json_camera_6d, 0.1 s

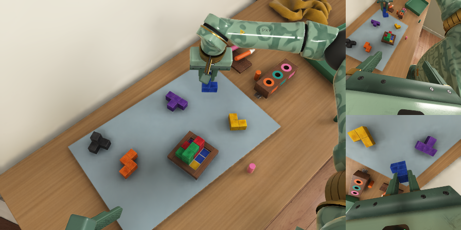R 102 -116 915, 0 38 92, -100 -2 1, 24. L -47 190 472, 52 -12 85, 79 46 -41, 110. Base. Camera 848, -2 -52 -86
{"right": {"position": [0.102, -0.116, 0.915], "rotation": [-0.026, 0.923, -0.383, -1.000, -0.023, 0.013], "gripper": 0.024}, "left": {"position": [-0.047, 0.190, 0.472], "rotation": [0.335, -0.882, -0.332, 0.788, 0.456, -0.414], "gripper": 0.110}, "base": [0.000, 0.000, 0.000]}

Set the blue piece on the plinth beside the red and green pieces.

{"right": {"position": [0.102, -0.108, 0.903], "rotation": [-0.187, 0.901, -0.391, -0.982, -0.165, 0.090], "gripper": 0.022}, "left": {"position": [-0.048, 0.190, 0.472], "rotation": [0.336, -0.881, -0.332, 0.788, 0.456, -0.413], "gripper": 0.110}, "base": [0.000, 0.000, 0.000]}
